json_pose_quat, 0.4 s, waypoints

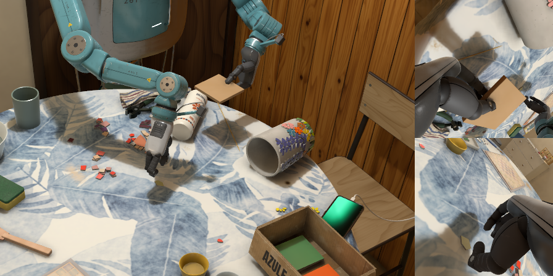R 664 -235 797, -1 0 -100, 57 -82 -1, 14, tips 17 26 107, 17 67 108, 7 44 74. L 534 68 899, 26 -97 1, -12 -2 99, 2, tips 16 -38 124, 18 -56 125, 3 -55 125. Camera 1779 -902 1904, -64 47 -61, 55 83 7
{"right": {"position": [0.664, -0.235, 0.797], "rotation": [0.002, -0.954, -0.301, 0.004], "gripper": 0.014, "thumb": [0.017, 0.026, 0.107], "index": [0.017, 0.067, 0.108], "middle": [0.007, 0.044, 0.074]}, "left": {"position": [0.534, 0.068, 0.899], "rotation": [0.699, 0.700, 0.048, 0.137], "gripper": 0.002, "thumb": [0.016, -0.038, 0.124], "index": [0.018, -0.056, 0.125], "middle": [0.003, -0.055, 0.125]}}

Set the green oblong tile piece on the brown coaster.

{"right": {"position": [0.667, -0.236, 0.767], "rotation": [0.001, -0.953, -0.302, 0.000], "gripper": 0.015, "middle": [0.006, 0.044, 0.075]}, "left": {"rotation": [0.699, 0.700, 0.048, 0.136], "gripper": 0.001, "thumb": [0.020, -0.069, 0.109], "index": [0.019, -0.036, 0.116], "middle": [0.004, -0.045, 0.119]}}
